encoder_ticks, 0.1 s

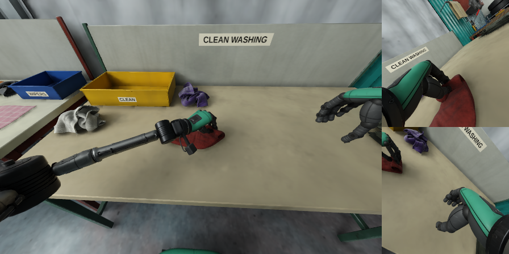R joints 50 112 -28 127 98 -55 24, 440 -359 1001, 0 1 -100, 100 10 0, 59, tips 15 10 124, 21 84 126, 4 84 126, -12 85 122, -28 87 109. L joints 67 37 -74 101 31 -14 33, 574 -68 860, 38 -52 -77, -47 60 -64, 5, tips 15 -33 125, 22 -52 126, 4 -53 127, -13 -47 122, -27 -49 109. Torso joints 185. Base. Head 3 32. Camera 177 5 1234, 73 4 -68, 5 -100 -1
2616,3318,1731,3489,3159,1421,2316,59,15,10,124,21,84,126,4,84,126,-12,85,122,-28,87,109,2808,2473,1206,3200,2400,1885,2424,5,15,-33,125,22,-52,126,4,-53,127,-13,-47,122,-27,-49,109,185,0,0,2048,2081,2406

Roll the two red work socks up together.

2616,3318,1731,3489,3158,1421,2316,59,15,10,124,21,84,126,4,84,126,-12,85,122,-28,87,109,2797,2486,1208,3210,2397,1895,2423,0,16,-50,120,20,-42,123,4,-46,124,-12,-46,122,-27,-49,109,185,0,0,2048,2080,2406
